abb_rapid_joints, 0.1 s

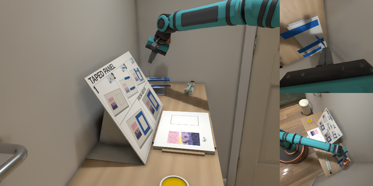R joints 0 14 82 5 52 46, 923 11 180, 53 7 -84, 62 65 44, 0. Camera 94 714 409, 75 -56 -36, -61 -79 -6
MoveAbsJ [0.3,14.2,81.8,5.0,51.6,45.8], vmax, fine, tool0;
g_MoveTo 0.0;

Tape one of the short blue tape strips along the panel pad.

MoveAbsJ [0.2,13.8,82.3,5.1,51.9,45.1], vmax, fine, tool0;
